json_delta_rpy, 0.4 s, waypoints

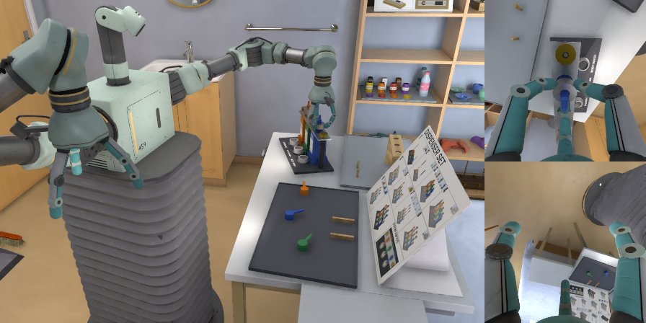R 279 -418 1175, 0 0 -100, 0 100 0, 142, tips 0 -82 147, 71 41 147, -71 41 147. L 503 487 969, 0 0 -100, -51 -86 0, 33, tips 0 23 146, 21 -12 146, -22 -13 146. Base. Camera 764 -868 1537, -35 81 -47, 93 38 -2

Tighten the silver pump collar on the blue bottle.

{"right": {"position": {"x": -0.2, "y": 0.4, "z": 0.2}, "thumb": {"thumb_x": 0.0, "thumb_y": 0.1, "thumb_z": 0.0}}, "left": {"position": {"x": -0.4, "y": -0.2, "z": 0.7}, "rotation": {"roll": -0.1, "pitch": 0.0, "yaw": -20.7}, "grip": 0.28, "thumb": {"thumb_x": 0.0, "thumb_y": 4.0, "thumb_z": 0.1}, "index": {"index_x": 4.1, "index_y": -1.3, "index_z": 0.3}, "middle": {"middle_x": -3.8, "middle_y": -2.0, "middle_z": 0.3}}, "base": {"forward": 0.1, "left": 0.2, "turn_left": 0.0}}
